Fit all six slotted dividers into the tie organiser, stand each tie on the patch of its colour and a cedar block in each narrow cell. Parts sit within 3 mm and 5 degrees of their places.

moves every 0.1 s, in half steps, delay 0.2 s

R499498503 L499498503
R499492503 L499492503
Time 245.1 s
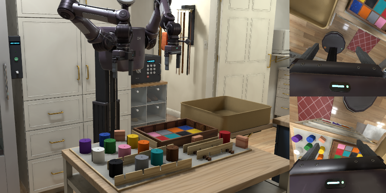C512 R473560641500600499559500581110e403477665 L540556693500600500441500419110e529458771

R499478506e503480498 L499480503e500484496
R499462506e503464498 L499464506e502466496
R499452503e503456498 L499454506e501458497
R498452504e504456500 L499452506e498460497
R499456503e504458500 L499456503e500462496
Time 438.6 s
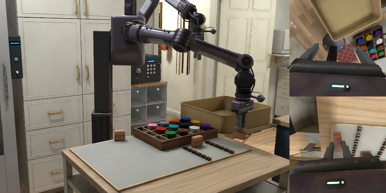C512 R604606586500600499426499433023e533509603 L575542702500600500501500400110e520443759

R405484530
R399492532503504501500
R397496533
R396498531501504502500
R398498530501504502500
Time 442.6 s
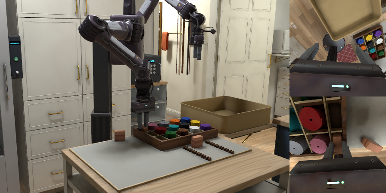C512 R499618613500600500416500445034e442502596 L575543702500600500501500400110e521443758

R498494504
R497474502500504500500
R490458499500512500500e471490521
R462464489500522500500e454476539
R434478479500532500500e452444548
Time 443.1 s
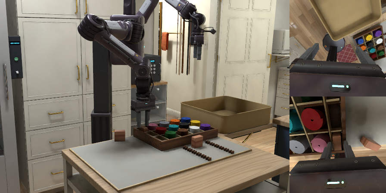C512 R498614613500600500414500449034e438500599 L575543702500600500501500400110e521443758

R423488473500536500500e471430543
R425496472500536500500e490432533
R432500472500534500500e501440523
R439502475498530501500e510448512
R451510484498520501500e518464498
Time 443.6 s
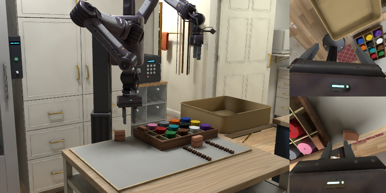C512 R479611606500600501402500479034e431483610 L575542702500600500501500400110e521444758

R466514488499512498500e522480490
R481508496500506500500
R491502501500502500500
hold
R499498503
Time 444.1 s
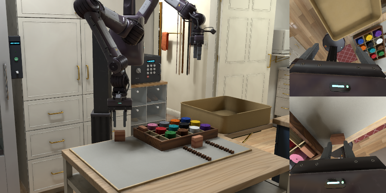C512 R471613603500600500400500490034e435477609 L575542702500600500501500400110e521444758

R499496503500500500530
R499490503e508490497
R497486502e513482499
R497498502500498500500e517490489
R498510501e517502482
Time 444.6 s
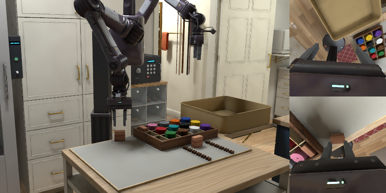C512 R471612603500600500400500490034e436475609 L575542702500600500501500400110e521444758

R498508501e511504488
hold
hold
hold
hold
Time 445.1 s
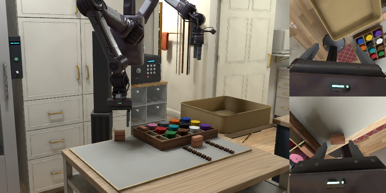C512 R471613603500600500401500489064e438475607 L575542702500600500501500400110e521444758

hold
hold
R499516503e518508479
R499530503e535516463
R498530501e530520469
R498524501
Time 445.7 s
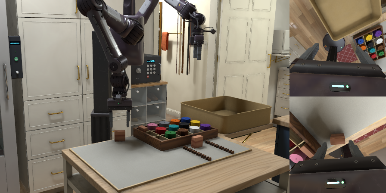C512 R471616603500600501401500490064e442477603 L575542702500600500501500400110e521444758

R498512504497500499500
hold
hold
R498498501
hold
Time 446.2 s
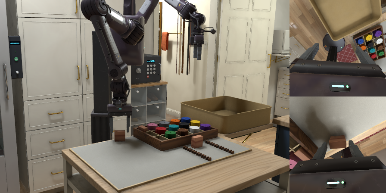C512 R471620603500600499401500490064e444479601 L575542702500600500501500400110e521444758

hold
R500500500
hold
R498500501
hold
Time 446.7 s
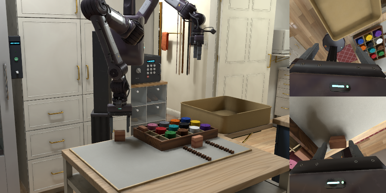C512 R472620603500600499401500489064e444480601 L575543702500600500501500400110e521444758

hold
hold
R497498502500500500478
hold
hold
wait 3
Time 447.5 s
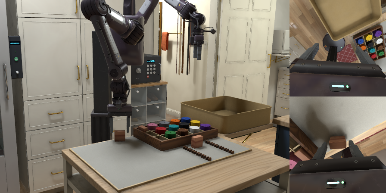C512 R472620603500600500401500490049e444480600 L575542702500600500501500400110e521444758

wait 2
R498486501500500500490
R498466501e511464510
R507444500500510500500e526442514
R524428501500526500500e522434526
R542434499500540500500
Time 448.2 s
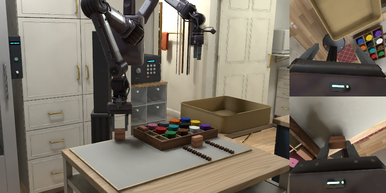C512 R472615603500600500400500491049e446472603 L575542702500600500501500400110e521444758

R557454496500552500500
R567474493500560500500
R568488492502562499500
R568496492500560500500
R569502493500560500500
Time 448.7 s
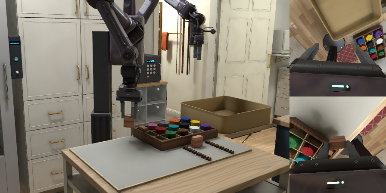C512 R488602601500600500409500541049e448469604 L575542702500600500501500400110e521444758

R568506494499558498500
R563510495499550498500e528550463
R550516496500538500500e530546466
R529522498500526500500e529536474
R513520499500516500500
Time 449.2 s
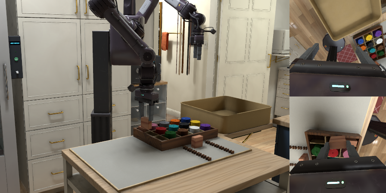C512 R505604599500600500437500577049e455481594 L575543702500600500501500400110e521444758

hold
R498500504499502498500
hold
hold
R498512501
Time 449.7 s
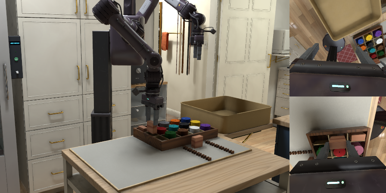C512 R508607598500600500445500584049e457483592 L575542702500600500501500400110e521444758

R498530501
R497540502
R498540501
R497530502
R495520503498500501500
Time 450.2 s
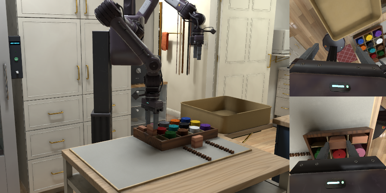C512 R508615598500600500445500584049e462487589 L575543702500600500501500400110e521444758

R498510504
hold
hold
hold
R498500501500500500514
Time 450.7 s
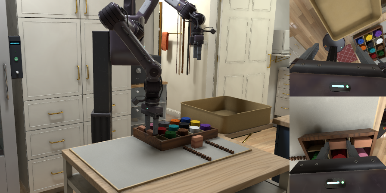C512 R508619598500600500445500584049e464489588 L575542702500600500501500400110e521444758

hold
hold
hold
hold
hold
R499494503
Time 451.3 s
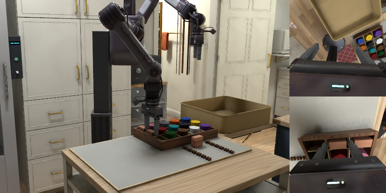C512 R508619598500600500445500584063e464489588 L575543702500600500501500400110e521444758

R501478502
R511462498
R541464490
R570474483500498500500
R589486479
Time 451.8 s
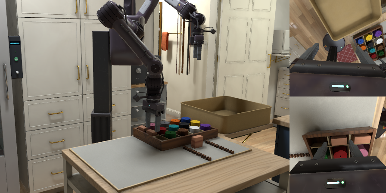C512 R513613597500600500445500584063e463488589 L575542702500600500501500400110e521444758

R596494476500498500500
R596496476
R592498476500498500500
R586498478
R578500481499498498500
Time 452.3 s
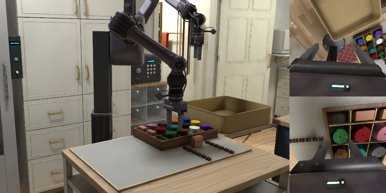C512 R539611590499600500444499583063e477500584 L575543702500600500501500400110e521444758

R568502484
R558504486
R541508490
R527510494
R512506497
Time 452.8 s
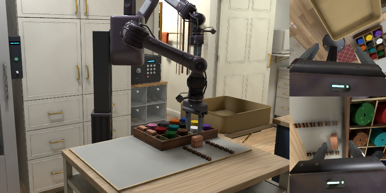C512 R557612585500600500443500582063e490511584 L575543702500600500501500400110e521444759

hold
R497496502
hold
hold
hold
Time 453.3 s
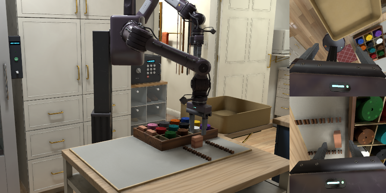C512 R559613585500600500443500582063e492512585 L575542702500600500501500400110e521443759

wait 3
R495496503500500500475
hold
hold
R499498503
hold
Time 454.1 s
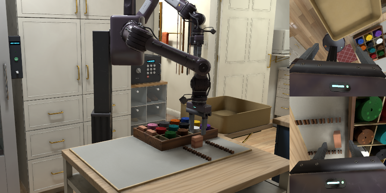C512 R559613585500600500443500582063e492512585 L575542702500600500501500400110e521444759

hold
hold
hold
R497506502500498500500
R498520501500496500500
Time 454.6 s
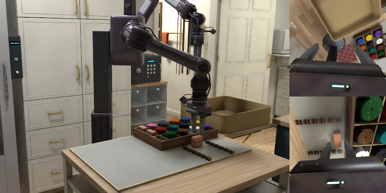C512 R559613585500600500443500582038e492512585 L575542702500600500501500400110e521444759

R498528501
R498526501
R497518502
R498506504
hold
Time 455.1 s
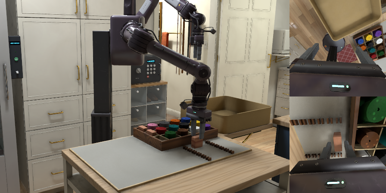C512 R559620584500600500441500581038e494514585 L575543702500600500501500400110e521444758

hold
hold
R498498501500500500478
hold
hold
hold
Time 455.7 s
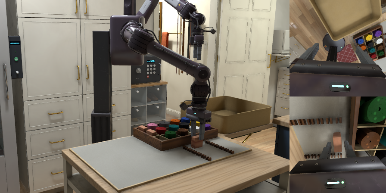C512 R559620585500600500441500581034e494514585 L575542702500600500501500400110e521444758

hold
hold
R497486502
R498464501499500498490
R494442502499496498500
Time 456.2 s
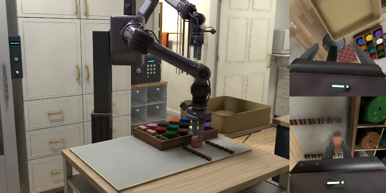C512 R559619585500600500441500581023e494514585 L575543702500600500501500400110e521444759

R482426502500490500500
R466430503501474502500
R451450501500454500500
R443472501500444500500
R442486502500442500500e455476500
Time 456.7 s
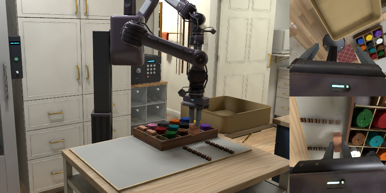C512 R553603584500600500426501567023e484505584 L575542702500600500501500400110e521444759

R445494500500440500500
R447498499502440499500
R446500501501440502500
R449498502500440500500
R446498501500440500500
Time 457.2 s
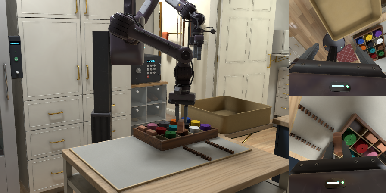C512 R538601584500600500401500516023e472497585 L575542702500600500501500400110e521444758

R443500501500440500500
R442504499502442499500
R445510500502446499500
R452516500500454500500
R468522499499466498500e492498503
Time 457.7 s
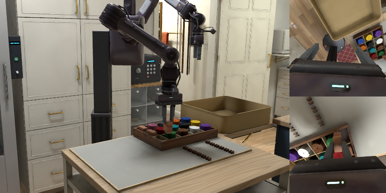C512 R523603584500600501408500461023e463488589 L575542702500600500501500400110e521444758

R484518501499478498500
R494508502
hold
hold
hold
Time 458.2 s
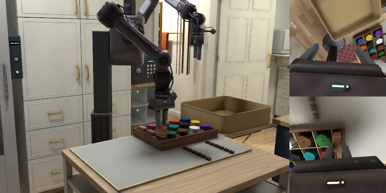C512 R519607583500600500417500445023e462488589 L575543702500600500501500400110e521444758

R498512504
R498530504
R498540501
R498540501
R497532502
R497522502
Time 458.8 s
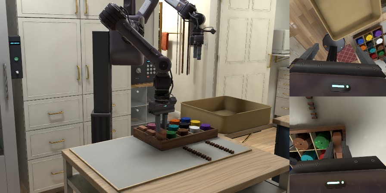C512 R519615584500600500416500445023e467491587 L575542702500600500501500400110e521444758

R497510502
hold
hold
hold
R499498503500500500511
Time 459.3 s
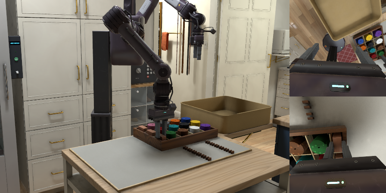C512 R518618584500600500416500445023e468492587 L575542702500600500501500400110e521444758

hold
hold
hold
R498494501
R498478501
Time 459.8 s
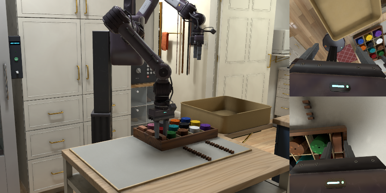C512 R518618584500600500416500445034e468493587 L575543702500600500501500400110e521444758

R498456501
R497432502
R498418504
R499414498e466478517
R502418492
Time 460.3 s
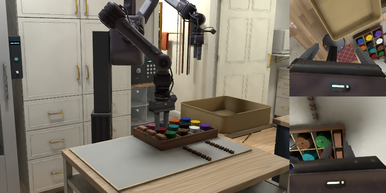C512 R519605584500600500416500445034e462486590 L575542702500600500501500400110e521444758

R507430486
R510444479
R511460476
R509474480
R504486488
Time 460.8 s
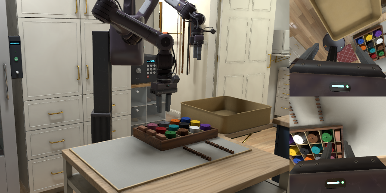C512 R521587579500600500416500445034e457482593 L575542702500600500501500400110e521444758

R499494498
hold
hold
hold
hold
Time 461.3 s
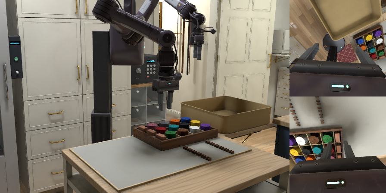C512 R522586577500600500416500445034e457482593 L575542702500600500501500400110e521444758

hold
hold
hold
hold
hold
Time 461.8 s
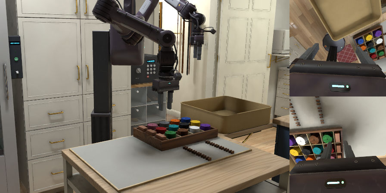C512 R522586577500600500416500445034e457482593 L575543702500600500501500400110e521444758

hold
hold
hold
hold
hold
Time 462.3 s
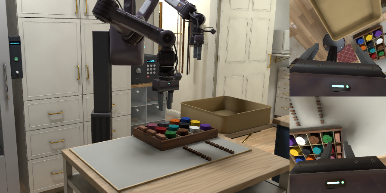C512 R522586577500600500416500445034e457482593 L575542702500600500501500400110e521444758

done
